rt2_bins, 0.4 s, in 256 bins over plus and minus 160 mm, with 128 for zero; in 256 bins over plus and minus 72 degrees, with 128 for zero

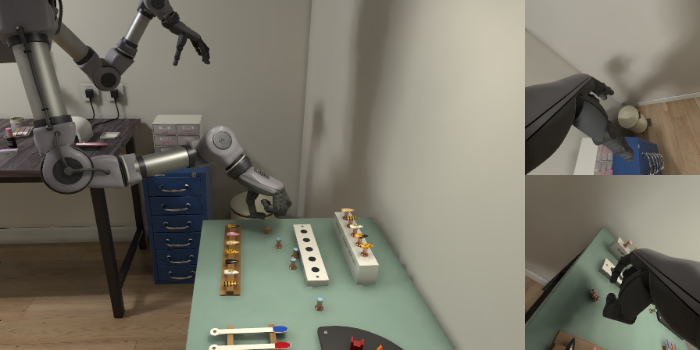R 457 -461 843, -1 -24 -97, 86 -49 11, 9, tips 16 29 108, 22 64 109, 5 43 74, -11 40 66, -27 38 60. L 523 215 1116, 0 0 -100, -100 0 0, 96, tips 15 12 123, 26 -105 124, 5 -106 125, -16 -106 122, -40 -102 103. Base. Camera 36 -1140 1331, 46 78 -42, 87 -50 2

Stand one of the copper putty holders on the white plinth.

0 126 129 125 119 130 101 231 128 128 128 128 128 128 128 128 128 128 128 128 128 128 128 128 128 128 128 128 128 0 128 128 128 128 128 128 128 128 128 128 128 128 128 128 128 128 128 128
